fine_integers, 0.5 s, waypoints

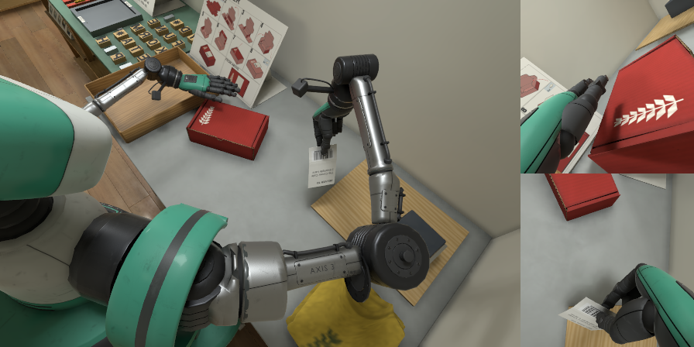R 451 -365 203, -48 -26 -84, 75 37 -55, 0, tips 16 40 123, 17 52 124, 7 45 63, -10 43 56, -22 42 51. L 638 26 54, 13 -42 -90, -27 86 -44, 30, tips 55 -104 75, 26 -143 97, 5 -153 102, -18 -145 97, -40 -123 85. Base. Camera 14 -312 734, 51 12 -85, 30 -95 4
45108,-36494,20298,-14458,-23545,7163,0,1581,4001,12312,1701,5163,12418,678,4499,6256,-1014,4346,5571,-2186,4187,5064,63768,2630,5390,-4512,29654,-6811,2957,5532,-10384,7470,2645,-14340,9694,464,-15343,10224,-1787,-14532,9729,-4019,-12301,8470,0,0,0

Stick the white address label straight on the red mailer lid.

47412,-29903,19993,-7269,-28110,8378,0,1661,4455,12201,1770,4713,12244,676,4502,6249,-1027,4374,5555,-2144,4187,5060,63729,2629,5383,-4508,29648,-6819,2971,5556,-10422,7496,2730,-14339,9719,466,-15342,10226,-1785,-14528,9735,-4014,-12224,8520,-17,9,1
